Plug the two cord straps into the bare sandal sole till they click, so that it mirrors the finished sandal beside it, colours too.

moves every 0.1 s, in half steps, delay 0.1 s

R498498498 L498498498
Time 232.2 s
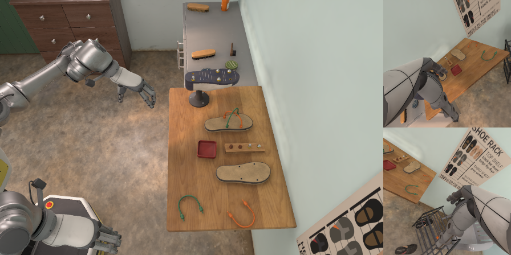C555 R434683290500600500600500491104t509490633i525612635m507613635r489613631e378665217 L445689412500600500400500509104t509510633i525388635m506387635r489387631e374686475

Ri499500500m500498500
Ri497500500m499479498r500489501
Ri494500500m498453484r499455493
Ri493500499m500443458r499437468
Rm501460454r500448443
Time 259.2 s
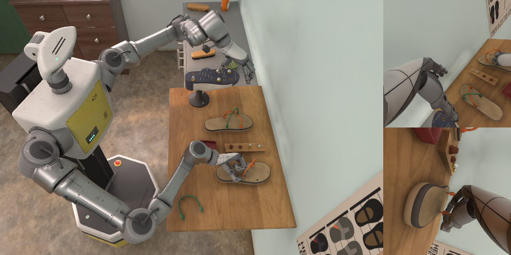C555 R550752365559549435575498566000t518540622i519563623m507548568r488547560e452726309 L540689447500600500405500532104t509510633i525388635m506387635r489387631e485686524

R496504498t503524489
Rt503524489
Rt503524489
Rt503524489
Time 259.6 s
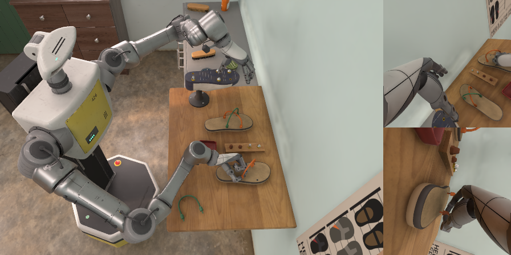C555 R550753365559549435575498566000t518540622i519563623m507548568r488547560e452727309 L540689447500600500405500532104t509510633i525388635m506387635r489387631e485686524

Rt503524489
Rt503524489
Rt503524489
R498500496504500500500t503524489
R498502496506500499500t503524489
R498508496t503524489
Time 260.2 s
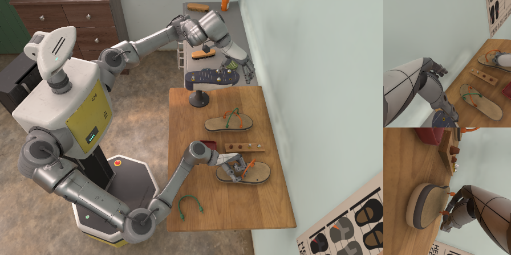C555 R550753365559550436575497566000t518540622i519563623m507548568r488547560e452727309 L540689447500600500405500532104t509510633i525388635m506387635r489387631e485686524

R498516498t503524489
R498520498t503524489
R498518498t503524489
R498520496500500502500t503524489
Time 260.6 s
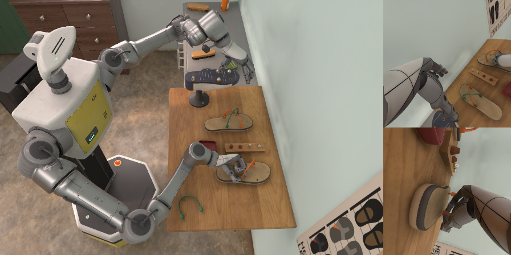C555 R550754365559550437575496566000t518540621i519563623m507548568r488547560e451728309 L540689447500600500405500532104t509510633i525388635m506387635r489387631e485686524

R498520496t503524489
Rt503524489
R498510498t503524489
R498504498t503524489
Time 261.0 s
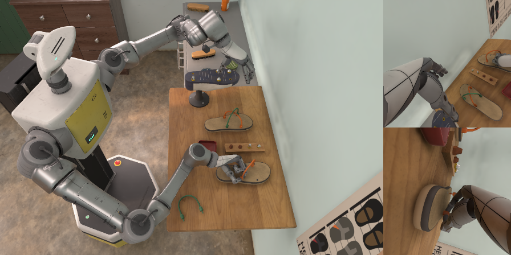C555 R550755365559550437575496566000t518540621i519563623m507548568r488547560e451729309 L540689447500600500405500532104t509510633i525388635m506387635r489387631e486686524

R498498498t503524489
R498494498t503524489
R498492498t503524489
Rt503524489
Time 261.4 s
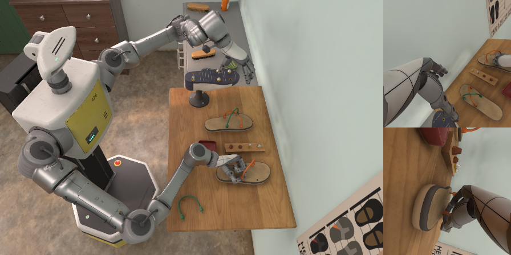C555 R550755365559551437575497566000t518540621i519563623m507548568r488547560e451728309 L540690447500600500405500532104t509510633i525388635m506387635r489387631e485686524

R498496498t503524489
R498500498t503524489
R496502498t503524489
R496502498t503524489
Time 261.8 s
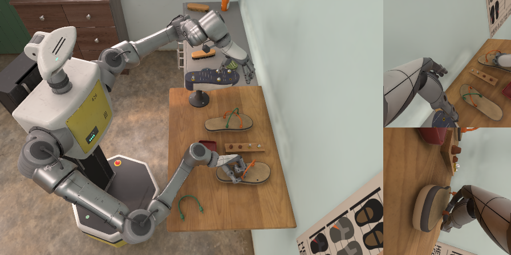C555 R550755365559550437575497566000t518540621i519563623m507548568r488547560e451728309 L540689447500600500405500532104t509510633i525388635m506387635r489387631e485686524

Rt503524489
Rt503524489
Rt503524489
Rt503524489
Rt503524489
Rt502515494i503485493
Rt500503499i500497499
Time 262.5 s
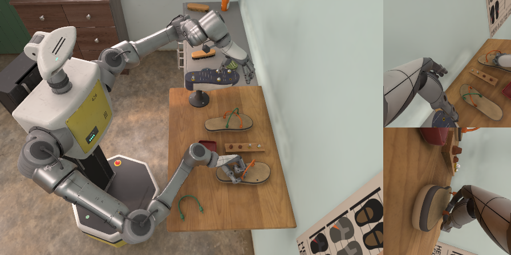C555 R550755365559550437575497566000t518540621i520563623m507548568r488547560e451728309 L540689447500600500405500532104t509510633i525388635m506387635r489387631e485686524

Rt500499500i499500500
hold
Rt500499500i500500499
Ri500500499
Rt499497499i499503499
Rt499492500i499507500m500499505r500498504
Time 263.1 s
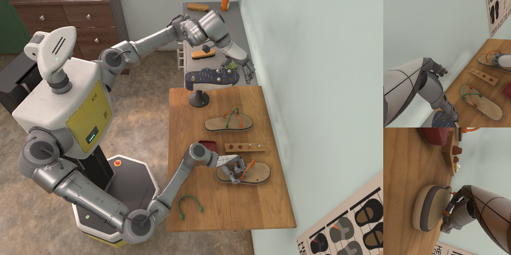C555 R550755365559551437575497566003t518538622i519565623m507548568r488547560e451728309 L540689447500600500405500532104t509510633i525388635m506387635r489387631e485686524

Ri499508500m500498508r500499505
Ri499503501m500498508r501499506
Rm500500507r501499506
Rr500499505
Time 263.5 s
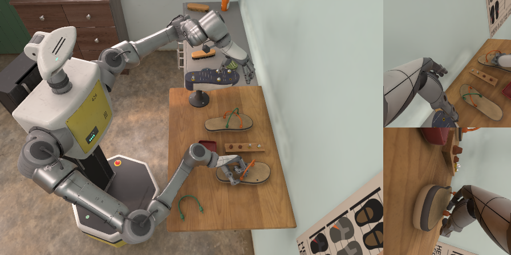C555 R550755364559550437575497566013t516530622i518572623m507546576r489545566e451728309 L540689447500600500405500532104t509510633i525388635m506387635r489387631e485686524

R494494505500502500500r500498504
R484488518500508500500e512496519
R477482532500514502500m499500501
R482480544500520502500
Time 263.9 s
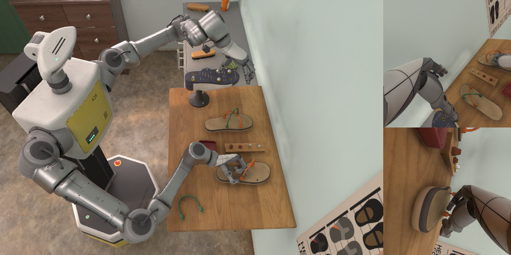C555 R548754367556551435577497564013t516530622i518572624m507547579r489543571e453728312 L540689447500600500405500532104t509510633i525388635m506387635r489387631e485686524

R501484550500526504500m500500501
R527490552500532504500
R547494550500536504500
R553496549500536504500
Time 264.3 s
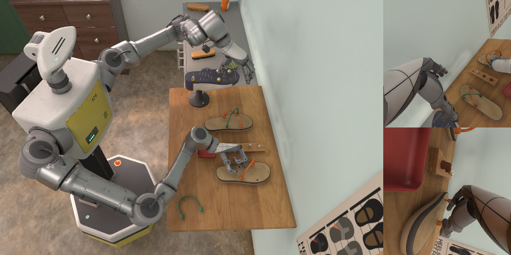C555 R549752375543552427586499550013t516530622i518572624m507547580r489543571e458728326 L540689447500600500405500532104t509510633i525388635m506387635r489387631e485686524

R550496543500534504500e529460636
R545496526500530504500e523450618
R537496505500524502500e516448585
R523498484502514500500e513462535
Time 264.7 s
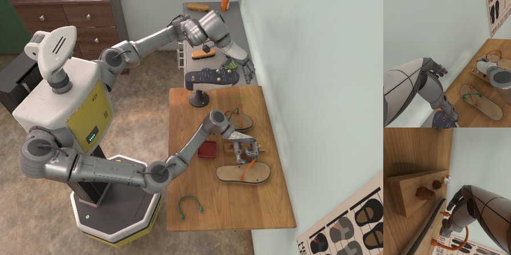C555 R560752383519553418597503524013t516530622i518572624m507547580r489543571e465718357 L540689447500600500405500532104t509510633i525388635m506387635r489387631e486685524

R510500475502506498500e510474499
R500500480e507484489
R497498490e506488497
hold
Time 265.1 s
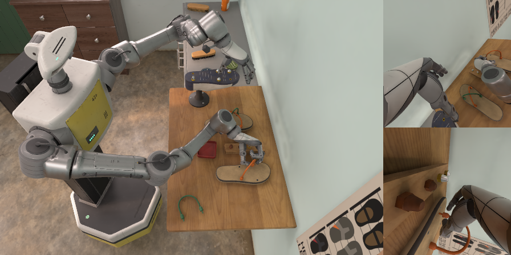C555 R563752380516554417598502520013t516530622i518572624m507547580r489543571e467714355 L540689446500600500405500532104t509510633i525388635m506387635r489387631e486686524

hold
hold
hold
hold
hold
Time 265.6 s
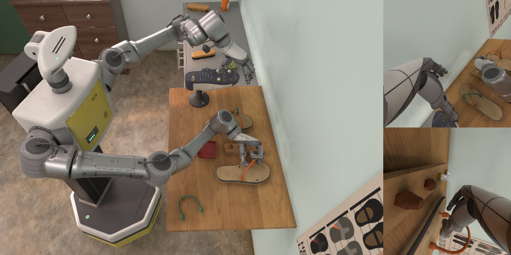C555 R563752380516554417598502520013t516530622i518572624m507547580r489543571e467713355 L540689447500600500405500532104t509510633i525388635m506387635r489387631e485686524

hold
R498496496
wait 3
R496498500t500502500i500497500
Rt501504500i501495500
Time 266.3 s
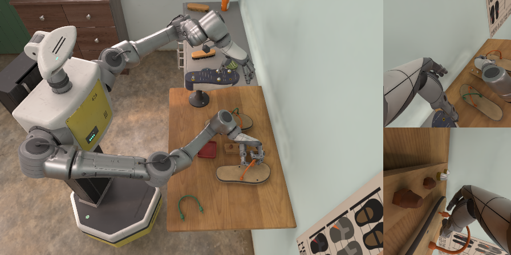C555 R563752379516554417598502520013t516530622i518572624m507547580r489543571e467713354 L540689447500600500405500532104t509510633i525388635m506387635r489387631e485686524

Ri501495500
Rt501504500i501495500
Rt500504500i500495500
Rt500504501i500495500
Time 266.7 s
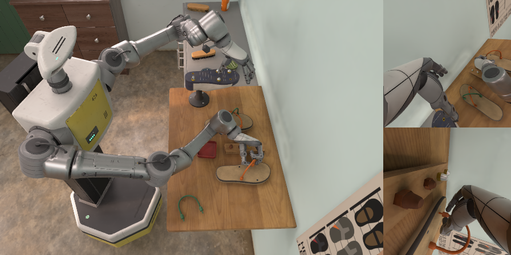C555 R563752380516554417598502520006t517534622i519566624m507547580r489543571e467713355 L540689447500600500405500532104t509510633i525388635m506387635r489387631e485686524

Rt500504501i500495500
Rt500502499i501497498
Rt501511495i502488493m500500498r500501498
Rt502521490i504480487m500500496r500500497
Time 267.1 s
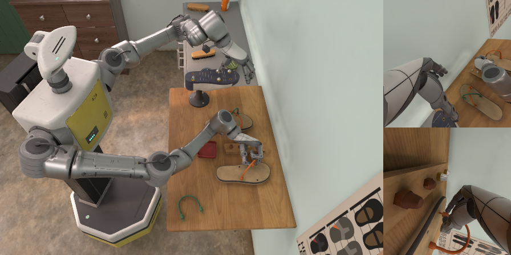C555 R563752380516554417598502520002t517537623i519563624m507547580r489543571e467713355 L540689447500600500405500532104t509510633i525388635m506387635r489387631e485686524

Rt503524489i505477486r500500497
Rt502524490m500500497r500500497
Rt502523490m500500497r500500497
Rt502523490m500500497r500500497
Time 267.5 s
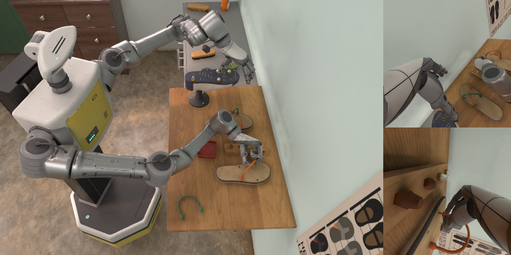C555 R563752380516554417598502520000t518539621i519561623m507547576r489543567e467713355 L540689447500600500405500532104t509510633i525388635m506387635r489387631e485686524

Rt502523490m500500497r500501497
R498494500t502523490m500500497r500501497
R502488504t502523490m500500497r500501497
R505484510500500498500t502523490m500500497e504482522
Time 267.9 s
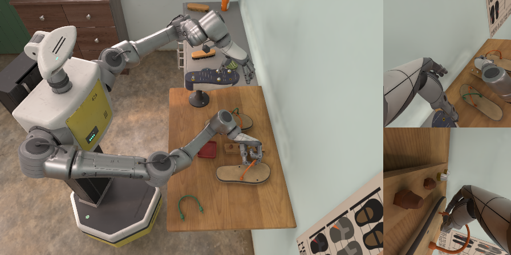C555 R563752380516554417598502520000t518539621i519561623m507547572r489544563e467713355 L540689447500600500405500532104t509510633i525388635m506387635r489387631e485686524

R507488511t502523490m500501497r500501498e505480528
R509494509500500496500t502523490e503484528
R505498506t502523490r500502499e504488522
Rt502523490m500501499e503492512
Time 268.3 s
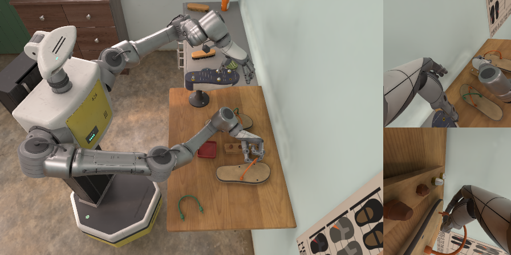C555 R565750382516553417598501520000t518539621i519561623m507548568r489545561e468710359 L540689447500600500405500532104t509510633i525388635m506387635r489387631e485685524

Rt502523490
Rt502523490
Rt502523490
Rt502523490
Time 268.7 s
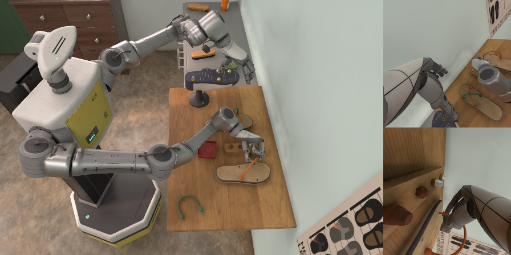C555 R565750382517553417598500520000t518539621i519561623m507549568r489547560e468709359 L540689447500600500405500532104t509510633i525388635m506387635r489387631e486686524

R498498500498500502500t502523490
R498502500496500504500t502523490
R498504500494498505500t502523490e500494520
Rt502523490
R498502496t502523490e503490510
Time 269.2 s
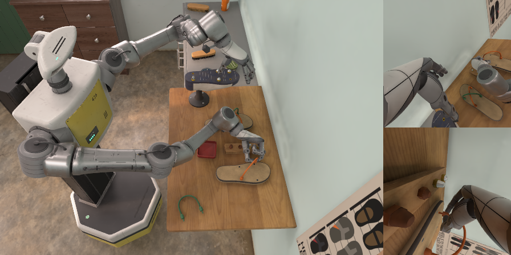C555 R566751383516552416598503520000t518539621i519561623m507549568r489547560e468708361 L540689447500600500405500532104t509510633i525388635m506387635r489387631e486686524

R496504498t502523490e501492510
R496504498t502523490e501496512
R496506498t502523490e501498512
R498504498t502523490e499496510
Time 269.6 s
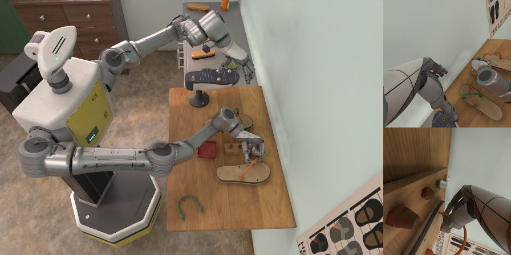C555 R566752382516551415598503521000t518539621i519561623m507549568r489547560e469706361 L540689447500600500405500532104t509510633i525388635m506387635r489387631e486686524

R496502498t502523490e501494510
Rt502523490e501494508
Rt502523490
Rt502523490
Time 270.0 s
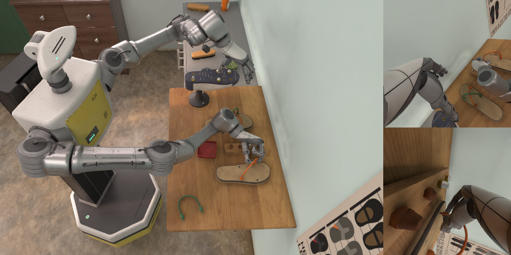C555 R566753382516551415598503521000t518539621i519561623m507549568r489547560e469704361 L540689447500600500405500532104t509510633i525388635m506387635r489387631e485686524

Rt502523490
Rt502523490
R496500498502502500500t502523489
R496500498504502498500t502523489
R496502498506500495500t502523489e502494498
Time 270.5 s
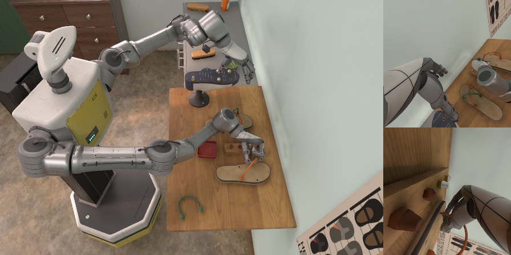C555 R566753382516552416598503520000t518539621i519561623m507549568r489547560e469704361 L540689447500600500405500532104t509510633i525388635m506387635r489387631e486686524

R496508496504500498500t502523490e502494504
R496514498t502523490e497502512
R496516500t502523490e495510515
R496518498t502523490
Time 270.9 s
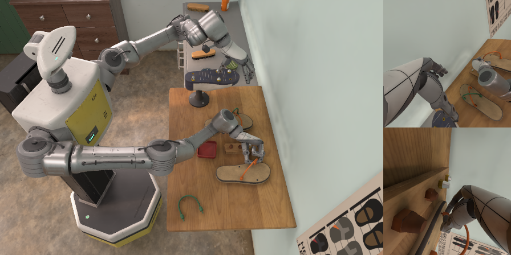C555 R566754382516553417598500520000t518539621i519561623m507549568r489547560e470703361 L540689447500600500405500532104t509510633i525388635m506387635r489387631e486686524

R496520498t502523490
R496520498t502523490
Rt502523490
R496510498t502523490
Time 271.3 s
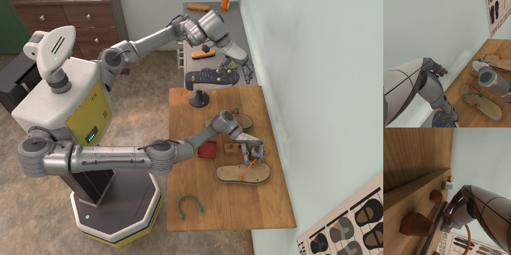C555 R565756382516553417598500520000t518539621i519561623m507549568r489547560e469704361 L540689447500600500405500532104t509510633i525388635m506387635r489387631e486686524

R496504498t502523490
R498498498t502523490
R498494496t502523490
R496492496t502523490
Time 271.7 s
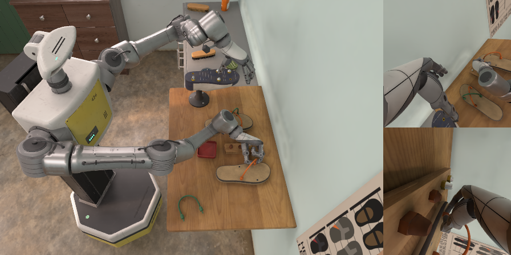C555 R566755383516553417598501520000t518539621i519561623m507549568r489547560e469703361 L540690447500600500405500532104t509510633i525388635m506387635r489387631e486686524

Rt502523490
Rt502523490
R496500498t502523490
Rt502523490
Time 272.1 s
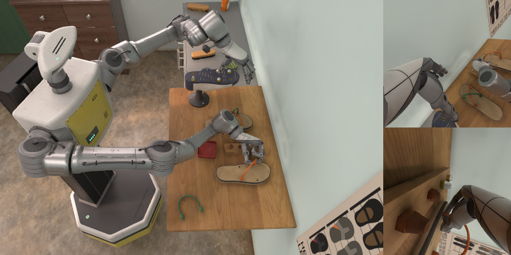C555 R566755382516553417598501520000t518539621i519561623m507549568r489547560e470703360 L540689447500600500405500532104t509510633i525388635m506387635r489387631e486686524

R496502500t502523490
Rt502523490
Rt502523490
Rt502523490
Rt502523490
Rt502523490
Rt502523490
Rt502523490 Li498500500m499513500r500505501
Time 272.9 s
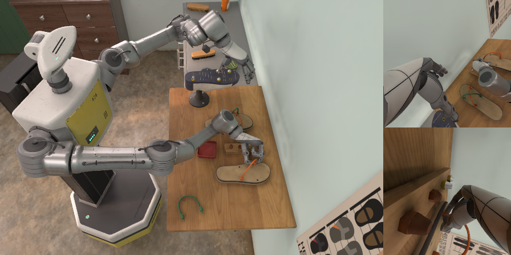C555 R565755382516553417598501520000t518539621i519561623m507549568r489547560e469703361 L540689447500600500405500532104t509510633i525388635m506387635r489387631e486686524

Rt502523490 Li495500500m499542489r499529498
Rt502523490 Li493500500m500559463r499563474
Rt502523490 Li494500500m501546449r500561447
Rt502523490 Lm502521460r506533450
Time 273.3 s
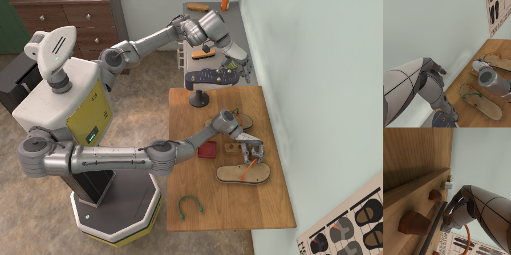C555 R565755382516553417598501520000t518539621i519561623m507549568r489547560e469703361 L540689447500600500405500532076t509510633i518388635m506448599r488450604e486686524

Rt502523490 Lr502507469
Rt502523490 Lm500501495r500501491
Rt502523490 Lm500500498r500499495
Rt502523490
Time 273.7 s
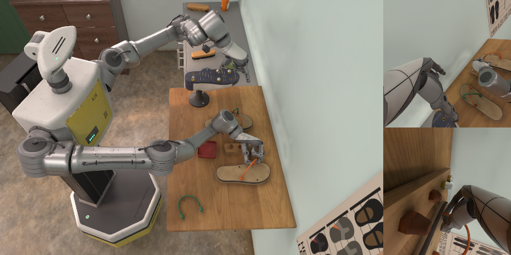C555 R565755383516553417598501520000t518539621i519561623m507549568r489547560e469703361 L540689447500600500405500532074t509510633i517388634m507453581r490457574e486686524

Rt502523489
Rt502523489 Lr500500499
Rt502523490
Rt502523490
Rt502523490
Rt502523490
Rt502523490
Rt502518493i504483490 Lt501496500i500506501
Rt500506498i501494497 Lt501493501i499510501
Rt500499500i500500501 Lt501491501i499511501
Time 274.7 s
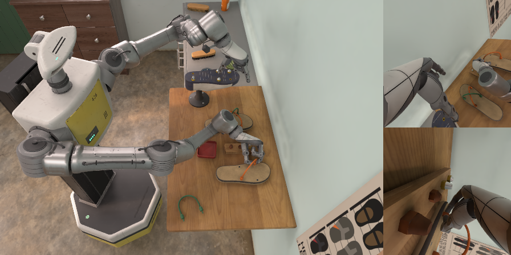C555 R565755383516553417598501520000t518539621i519561623m507549568r489547560e469703361 L540689447500600500405500532069t509507633i517392635m507453580r490456571e486686524

R498498496i500501500 Lt502490500i500510500
Lt502490500i500510497
Rt500500499i500500499 Lt502490497i500511494
Rt500498500i500502500 Lt502491494i500510491
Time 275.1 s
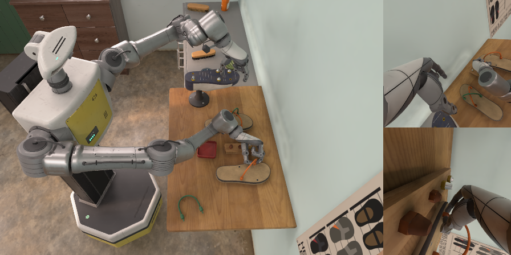C555 R566755383516553417598501520003t517536621i519563623m507549568r489547560e469703361 L540689447500600500405500532051t511496634i516405635m507453580r490456571e486686524

Rt499493500i499508500m500499504r500499503 Lt502490491i500509491
Rt499492501i499510500m500498507r500497506 Lt503491491i501509494
Rt499495501i499506501m500498508r500497507 Lt502490494i501509498
Rt500499501m500500507r500498507 Lt502491498i501505500
